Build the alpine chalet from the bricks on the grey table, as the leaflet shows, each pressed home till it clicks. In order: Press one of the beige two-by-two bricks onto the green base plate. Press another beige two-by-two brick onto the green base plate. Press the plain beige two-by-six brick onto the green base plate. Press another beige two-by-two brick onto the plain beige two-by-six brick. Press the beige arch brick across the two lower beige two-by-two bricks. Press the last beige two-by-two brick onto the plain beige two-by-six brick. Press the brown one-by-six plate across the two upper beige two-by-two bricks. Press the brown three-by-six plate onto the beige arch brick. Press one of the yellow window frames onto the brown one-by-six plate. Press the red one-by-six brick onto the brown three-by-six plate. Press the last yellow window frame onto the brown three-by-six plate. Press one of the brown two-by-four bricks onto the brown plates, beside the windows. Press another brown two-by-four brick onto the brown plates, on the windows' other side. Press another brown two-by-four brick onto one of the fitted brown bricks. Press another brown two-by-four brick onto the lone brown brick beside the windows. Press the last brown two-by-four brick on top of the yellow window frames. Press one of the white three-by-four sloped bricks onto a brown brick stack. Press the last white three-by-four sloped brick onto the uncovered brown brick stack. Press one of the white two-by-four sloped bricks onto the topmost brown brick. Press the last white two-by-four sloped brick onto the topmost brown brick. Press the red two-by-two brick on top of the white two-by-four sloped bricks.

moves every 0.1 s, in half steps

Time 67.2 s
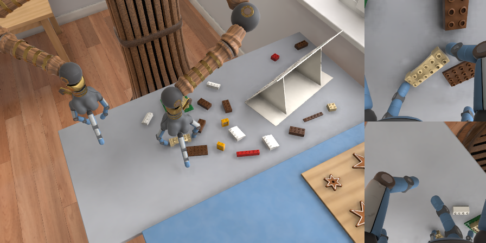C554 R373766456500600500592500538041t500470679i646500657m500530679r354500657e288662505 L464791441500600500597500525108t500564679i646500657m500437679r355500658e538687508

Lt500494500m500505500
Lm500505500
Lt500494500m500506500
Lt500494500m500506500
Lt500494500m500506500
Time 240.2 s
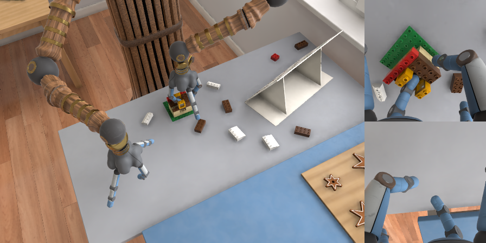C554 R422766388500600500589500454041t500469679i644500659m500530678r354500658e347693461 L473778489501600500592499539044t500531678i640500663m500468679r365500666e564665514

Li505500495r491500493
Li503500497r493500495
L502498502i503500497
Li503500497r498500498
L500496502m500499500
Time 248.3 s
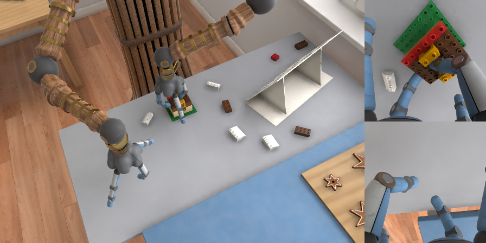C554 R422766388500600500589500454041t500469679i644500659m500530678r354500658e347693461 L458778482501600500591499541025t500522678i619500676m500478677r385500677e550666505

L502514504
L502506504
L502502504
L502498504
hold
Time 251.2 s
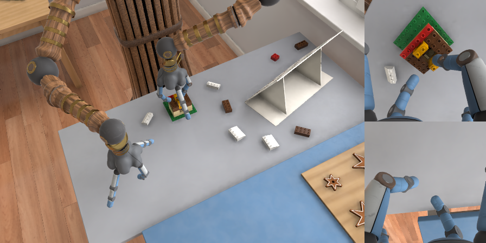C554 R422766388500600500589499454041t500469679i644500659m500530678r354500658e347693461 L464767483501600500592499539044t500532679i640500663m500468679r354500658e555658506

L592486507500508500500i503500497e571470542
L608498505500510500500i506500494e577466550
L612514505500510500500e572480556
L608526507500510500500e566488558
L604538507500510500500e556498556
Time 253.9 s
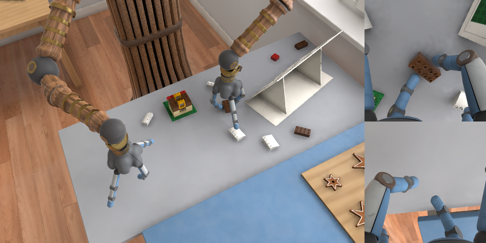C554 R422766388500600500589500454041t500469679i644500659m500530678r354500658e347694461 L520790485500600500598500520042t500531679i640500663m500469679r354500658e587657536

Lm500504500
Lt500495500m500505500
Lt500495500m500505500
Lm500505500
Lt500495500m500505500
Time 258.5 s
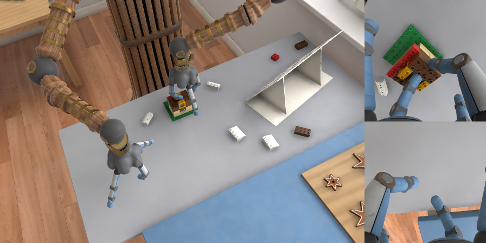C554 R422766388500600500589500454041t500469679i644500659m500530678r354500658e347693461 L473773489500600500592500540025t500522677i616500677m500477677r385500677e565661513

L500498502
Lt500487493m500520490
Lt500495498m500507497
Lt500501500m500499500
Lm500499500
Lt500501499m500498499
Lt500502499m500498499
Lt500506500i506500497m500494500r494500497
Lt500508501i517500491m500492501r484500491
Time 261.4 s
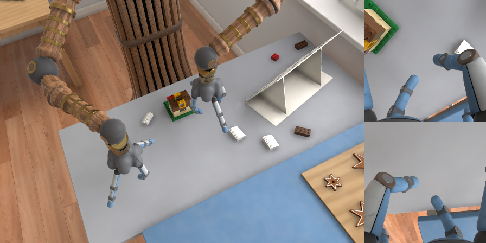C554 R423766388500600500589500454041t500469679i644500659m500530678r354500658e347694461 L500761457500600500590500544047t500534679i645500659m500467678r354500658e574649518

L596486431498486500500e512494510
L602486437498482498500
L606484445498480498500
L609486457498476500500
L613486467498472500500e519500521
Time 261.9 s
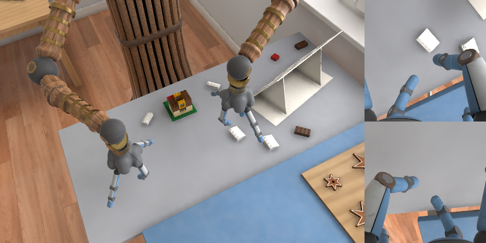C554 R422766388500600500589500454041t500469679i644500659m500530678r354500658e347693461 L528758440500600501581500559047t500534679i646500657m500467678r354500658e579648523

L619486477498470498500e519494521
L618484487498466498500e521498525
L620486497498462500500e525502531
L620488505500460500500e523502531
L620490513500456500500e523504533
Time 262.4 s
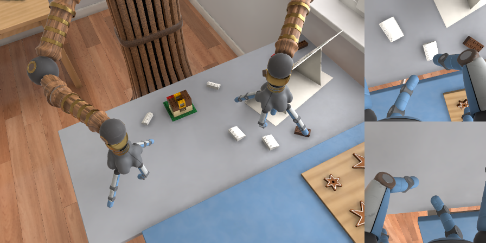C554 R422766388500600500589500454041t500469679i644500659m500530678r354500658e346693461 L560755437500600500557500582047t500534679i646500657m500467678r354500658e586647532

L617492519500452500500e521504531
L615496523500452498500e519506531
L609502523498452498500e515512524
L589522523498458498500e508522514
L570546518500468500500e496536504
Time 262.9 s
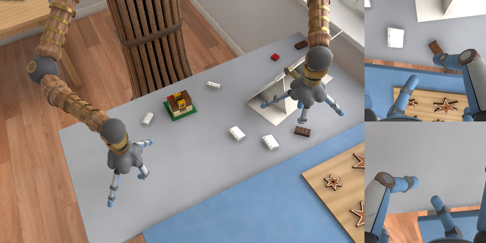C554 R423765388500600500589500454041t500469679i644500659m500530678r354500658e346693461 L590756442500600500516500599047t500534679i646500657m500467678r354500658e592648541

L546576513500478500500e484556490
L528592507500484498500e474564483
L514588504500490498500e471560479
L508570504498496498500
L504546504498498498500
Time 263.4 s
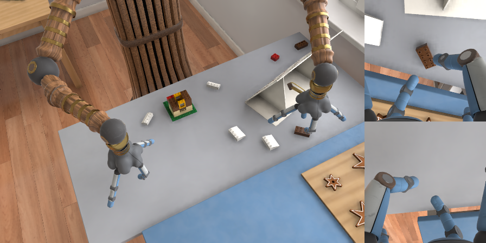C554 R423766388500600500589500454041t500469679i644500659m500530678r354500658e346694461 L598777444499600500502500600047t500534679i646500657m500467678r354500658e588662539

L502528504
hold
L498502502
hold
hold
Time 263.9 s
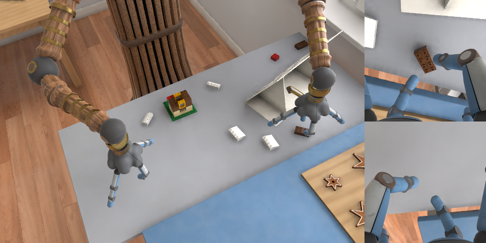C554 R423766388500600500589500454041t500469679i644500659m500530678r354500658e346694461 L599781444500600500501500600047t500534679i646500657m500467678r354500658e587665538

hold
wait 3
L500506502
L500516504
L500530504
L500536504
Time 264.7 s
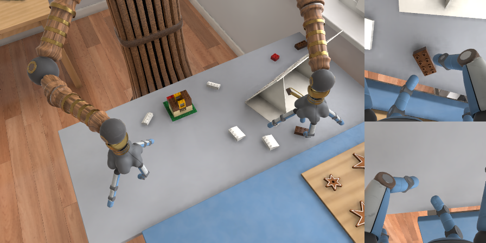C554 R423766388500600500589500454041t500469679i644500659m500530678r354500658e346694461 L599785444500600500501500600047t500534679i646500657m500467678r354500658e585668538

L498532504
L498518502
L498506502500498498500
L500500502
L500498502
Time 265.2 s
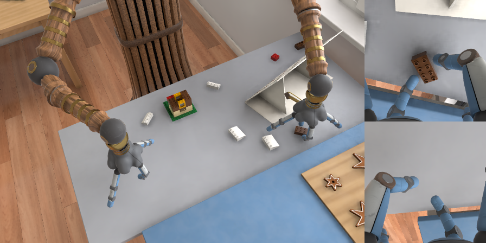C554 R423766388500600500589500454041t500469679i644500659m500530678r354500658e346694461 L599790444500600500501500600047t500534679i646500657m500467678r354500658e583671536

hold
Lt500498500m500502500
Lt500496500m500504500
Lt500496500
Lt500496500m500504500
Lt500496500m500504500
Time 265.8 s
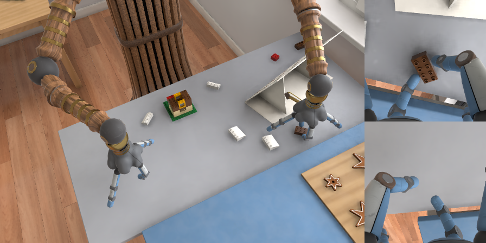C554 R423766388500600500589500454041t500469679i644500659m500530678r354500658e346694461 L599790444500600500501500600039t500529679i646500657m500471678r354500658e583671536

Lt500496500m500504500
Lt500496500m500504500
Lt500496500m500504500
Lt500499499m500502499
Lt500498498i495500504m500504497r505500504
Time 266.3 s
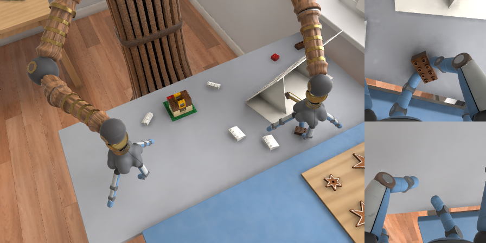C554 R423766388500600500589500454041t500469679i644500659m500530678r354500658e346694461 L599790444500600500501500600032t500525679i646500657m500474679r354500658e583671536

L500498504i493500506r507500506e490500488
L506496514t500496499i492500506m500505498r507500506
L513492522i493500506m500504499r507500505
L515498526i493500505r507500505
L513502522m500505499r506500504
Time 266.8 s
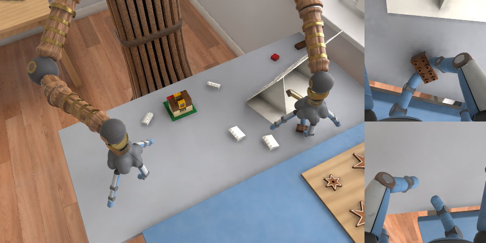C554 R423766388500600500589500454041t500469679i644500659m500530678r354500658e346693461 L601790448500600500501500600031t500525679i636500666m500474679r365500666e586670540

L508502514500502500500
Li498500501m501505498
hold
hold
R492496498 Lt500498499m500502499
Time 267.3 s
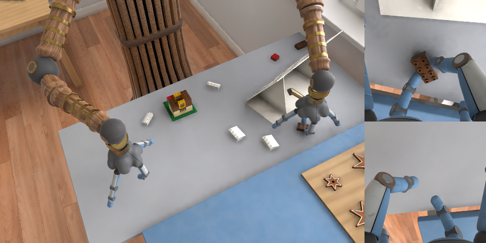C554 R423766388500600500589500454041t500469679i644500659m500530678r354500658e346693461 L602790449500600500502500600031t500525679i631500668m500475679r368500668e586670541

R484496496 Lt500499500i501500500m499500500
R476498491 Lt500501500m500499500
R472498489 Lt500502500m500498500
R476498489 Lt500503500m500498500
R484500494 Lt500503500m500497500
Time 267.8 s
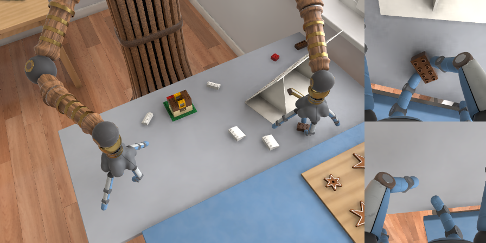C554 R417765385500600500589499454041t500469679i644500659m500530678r354500658e344693462 L602790449500600500502500600035t500527679i633500668m500472679r368500668e586670541

Lt500506500i505500496m500494500r494500496
R498498502 L500496502i509500493m500495500r491500493
L500486504i510500492r490500492
L500472504i508500493r492500494
L500460502500508500500i505500496r495500496
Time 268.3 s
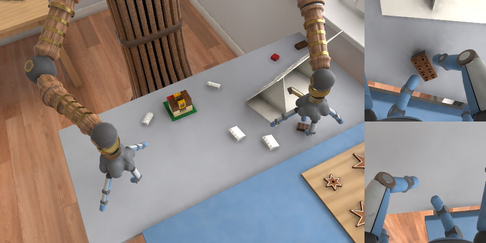C554 R416766385500600500589500454041t500469679i644500659m500530678r354500658e344693462 L602788449500600500502500600046t500533679i642500660m500467679r357500660e588669542

L500454502500514500500i503500497e508474498
L498468502500516502500r499500499e502482496
L498486502500514502500i501500499
L498498502500508500500
hold
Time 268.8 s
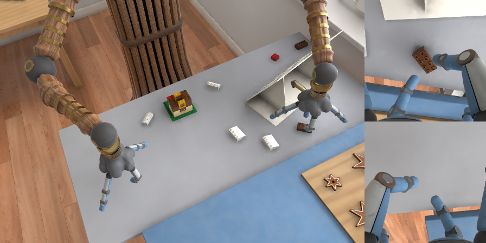C554 R416766385500600500589500454041t500469679i644500659m500530678r354500658e344693462 L602781449500600500513500599046t500533679i646500657m500467679r354500657e590664543

hold
hold
L500506502500502500500
L500518502500504500500
L500530502500504500500
L500536502
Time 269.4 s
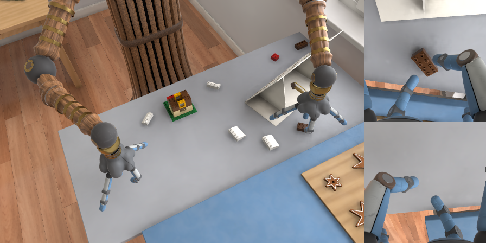C554 R416766385500600500589500454041t500469679i644500659m500530678r354500658e344693462 L602785449500600500516500599046t500533679i646500657m500467679r354500657e588667542

L500530502498502500500
L500518502
L500506502500500500500
hold
hold
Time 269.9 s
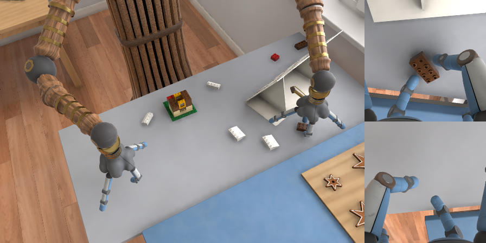C554 R416765385500600500589500454041t500469679i644500659m500530678r354500658e344693462 L602790449500600500516500599047t500533679i646500657m500467679r354500657e586671541

hold
Lt500495500m500506500
hold
Lt500495500m500506500
Lt500495500m500506500
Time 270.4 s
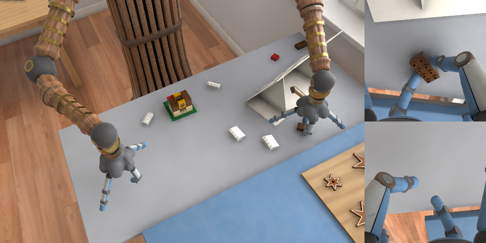C554 R416766385500600500589500454041t500469679i644500659m500530678r354500658e344693462 L602790449500600500516500599035t500528679i646500657m500473679r354500657e586671541

Lt500495500m500506500
Lt500495500m500506500
Lt500499499m500503498
Lt500492495i497500503m500512493r503500503
Lt500485491i493500506m500522487r507500506
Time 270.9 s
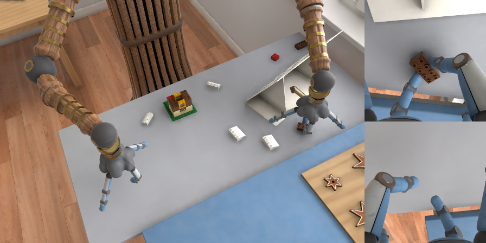C554 R416766385500600500589500454041t500469679i644500659m500530678r354500658e344693462 L602790449500600500516500599027t500524678i645500658m499477678r355500659e586671541

Lt500480489i492500506m501527484r507500506
L498490502t500482490i492500506r508500506
L498478504i492500506r508500506
L500456502i492500505r508500506e508472498
L498430500i492500505r508500505e516456504
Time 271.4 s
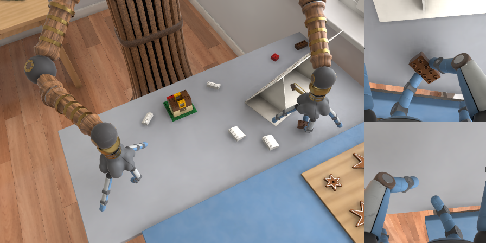C554 R416766385500600500589500454041t500469679i644500659m500530678r354500658e344693462 L602784449500600500516500599026t500523678i631500668m499478678r367500668e588667542

L496404498i492500505r508500505e520444507
L490390498i492500505r508500505e520438509
L488390496i492500505r508500505e514440502
L484404494i491500504e506450494
L470430485i492500504
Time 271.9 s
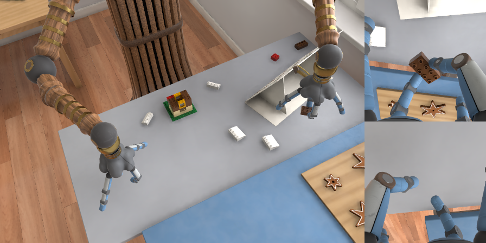C554 R416765385500600500589500454041t500469679i644500659m500530678r354500658e344693462 L599757447501600500516500599026t500523678i619500675m499478678r379500675e595650546

L449458473
L425482458e469498447
L407494449e460502437
L396498445500502500500e454508435
L393502447e448512430
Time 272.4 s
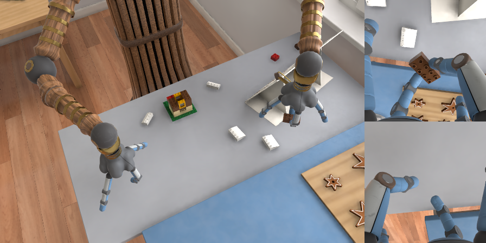C554 R416766385500600500589500454041t500469679i644500659m500530678r354500658e344693462 L576754434500600500517500599026t500523678i616500677m499478678r379500676e588647534

L391504451500504500500e446514436
L391506457e444514436
L389506461498506500500e444514440
L387504465498508500500e443514446
L385506475498508502500e443514446
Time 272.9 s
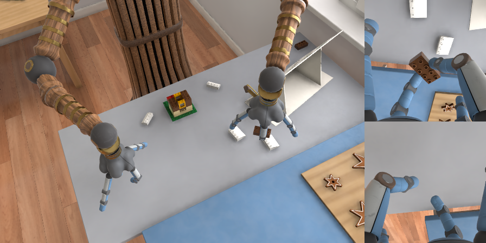C554 R416766385500600500589500454041t500469679i644500659m500530678r354500658e344693462 L545756422500600500522500598026t500523678i615500677m499478678r379500676e574649519

L382506487500510502500e447512454
L382506499500512500500e449510459
L384504511498514500500e457508465
L385504525498518502500e467506475
L389506541500520502500e473506481
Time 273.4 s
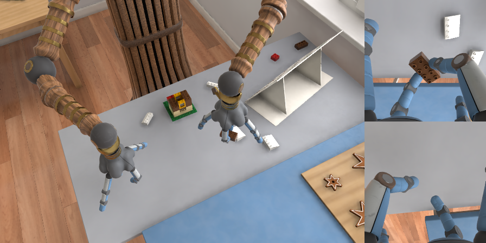C554 R416766385500600500589500454041t500469679i644500659m500530678r354500658e344693462 L513758424500600500535500594026t500523678i615500677m499478678r379500676e563650510

L394506553500520500500e476502483
L400506565500522500500e482504487
L406506573500526502500e486506492
L412504582500526502500e490502494
L417506588500526502500e490504494
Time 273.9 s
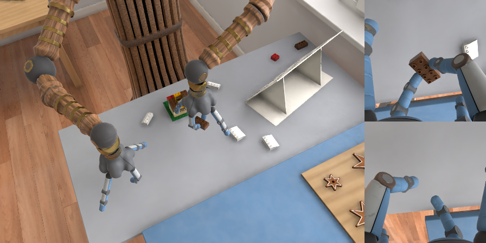C554 R416766385500600500589500454041t500469679i644500659m500530678r354500658e344693462 L487760443500600499555501583026t500523678i615500677m499478678r379500676e560649507

L423508592502528500500e486506492
R500496502 L427506594502528500500e482506489
L429506598502530502500m503526484e482506489
L431506598502530502500e482506489
L437504594500530500500e478508487
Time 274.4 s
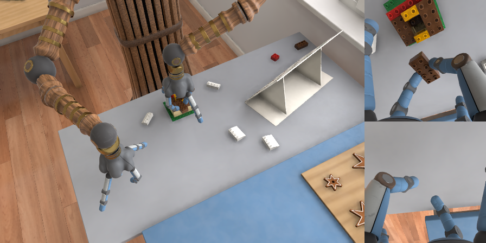C554 R416766385500600500589500454041t500469679i644500659m500530678r354500658e344693462 L467762469500600499576501565026t500523678i615500677m500478678r379500676e556649505

L446506584500528500500e472510485
L456510571502522500500e476510487
L471512549502516500500
L483514530502510502500
L494510516502504502500m500526485
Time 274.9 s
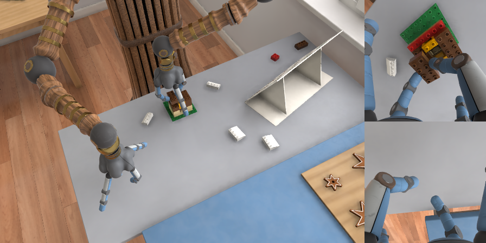C554 R416766385500600500589500454041t500469679i644500659m500530678r354500658e344693462 L458765482500600500586500552026t500523678i615500677m501478678r379500676e551652502

L500504508
L500500504
hold
hold
L500508502
L500520502500498500500
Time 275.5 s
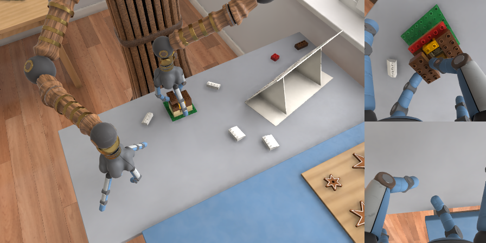C554 R416766385500600500589500454041t500469679i644500659m500530678r354500658e344693462 L458767483500600500586500552026t500523678i615500677m500478678r379500676e551653502

L500526502
L502526502
L502520504
L502512504
L502510502e490502496
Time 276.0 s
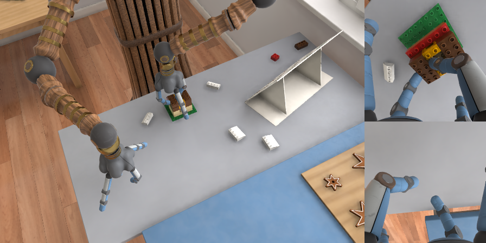C554 R416766385500600500589500454041t500469679i644500659m500530678r354500658e344693462 L458772483500600500585500552026t500523678i615500677m500478678r379500676e550657503

L502516502
L502522502
L502526502
hold
hold
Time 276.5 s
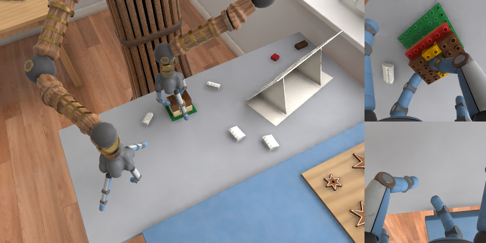C554 R416766385500600500589500454041t500469679i644500659m500530678r354500658e344693462 L458774483500600500585500552025t500523677i615500677m500478677r379500676e549657502

L502512504
L502506504
L502500504
L502496504
hold
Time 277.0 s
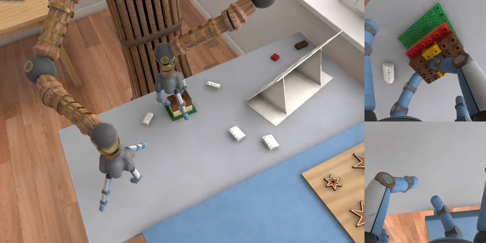C554 R416766385500600500589500454041t500469679i644500659m500530678r354500658e344693462 L458773483500600500585500552026t500523678i615500677m500478678r379500676e550657502

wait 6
L502500502
hold
hold
Lt500491496m500514493
Lt500501500m500501500
Lm500499500
Lt500501500m500499500
Lt500501499m500498499
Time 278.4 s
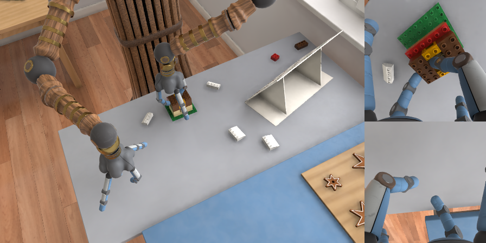C554 R416766385500600500589500454041t500469679i644500659m500530678r354500658e344693462 L458773483500600500585500552030t500525678i615500677m500476679r379500676e550657503

Lt500503500m500498500
Lt500506500i513500494m500494500r490500494
Lt500504501i519500489r482500489
Li518500489r482500487
Li515500490r487500491
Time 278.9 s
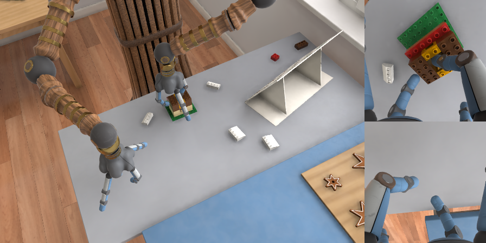C554 R416766385500600500589500454041t500469679i644500659m500530678r354500658e344693462 L458773483500600500585500552041t500531679i634500667m500470678r363500665e550657503

Li513500490r491500492
Lr493500495
L500496502i505500495
hold
L502496504r499500499
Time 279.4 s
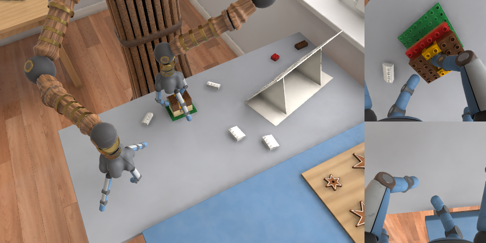C554 R416766385500600500589500454041t500469679i644500659m500530678r354500658e344693462 L458773483500600500585500552041t500531679i645500658m500470678r355500658e550657502

L502496504i501500499
L502492502
L502484502i501500500
L510474508500498498500
L522466517500492498500
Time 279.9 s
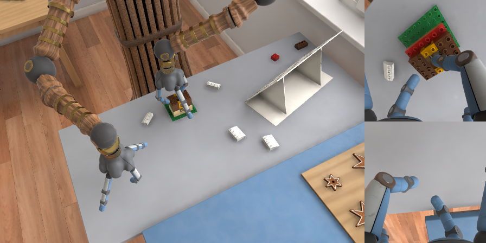C554 R416766385500600500589500454041t500469679i644500659m500530678r354500658e344693462 L459769483500600500585500553041t500530679i647500657m500470678r354500657e551655503

L543470529500486500500e543476521
L569484544500478500500e569482540
L588494555500472500500e582492556
L596500561500470500500e588498569
L598502561502470500500e588498577
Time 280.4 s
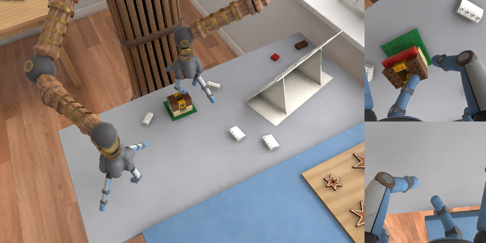C554 R416766385500600500589500454041t500469679i644500659m500530678r354500658e344693462 L481766496500600500570500572041t500530679i646500657m500469678r354500657e570651515

L598508561502468500500e584498582
L598512561500468500500e578498588
L598512561500470500500e575492594
L600512563502470500500e571492602
L600514563502468498500e567490606
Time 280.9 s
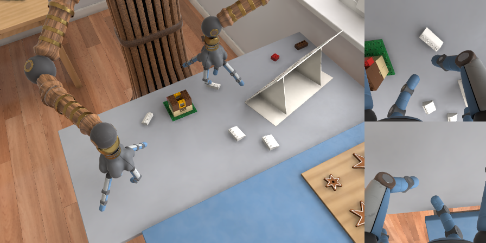C554 R416766385500600500589500454041t500469679i644500659m500530678r354500658e344693462 L508769512500600500545500589041t500530679i646500657m500469678r354500657e592650541

L598514563500468498500e557492610
L598514561500468500500e551488615
L598514561500468500500e545482617
L598514561500470498500e535478611
L598514561500470498500e527476611
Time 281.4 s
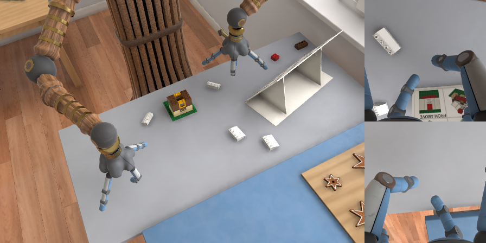C554 R416765385500600500589500454041t500469679i644500659m500530678r354500658e344693462 L534773529500600500517500599041t500530679i646500657m500469678r354500657e606646574

L598514561500468500500
L598512559500468500500
L596514561500468500500e505474600
L596514561500470498500
L598512561500470498500
